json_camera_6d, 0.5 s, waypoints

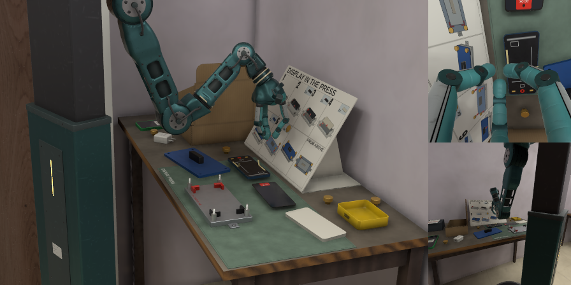R 162 -26 1862, 5 96 27, -96 -3 28, 13, tips 0 -15 153, 13 7 152, -13 7 152. Base. Camera 731, 2 -94 -34
{"arm": {"position": [0.162, -0.026, 1.862], "rotation": [-0.282, 0.274, -0.919, -0.958, -0.031, 0.284], "gripper": 0.013, "thumb": [0.000, -0.015, 0.153], "index": [0.013, 0.007, 0.152], "middle": [-0.013, 0.007, 0.152]}, "base": [0.000, 0.000, 0.000]}

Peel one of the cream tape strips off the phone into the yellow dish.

{"arm": {"position": [0.134, -0.005, 1.914], "rotation": [-0.189, 0.327, -0.926, -0.982, -0.085, 0.170], "gripper": 0.014, "thumb": [0.000, -0.016, 0.153], "index": [0.013, 0.008, 0.152], "middle": [-0.013, 0.008, 0.152]}, "base": [0.000, 0.000, 0.000]}
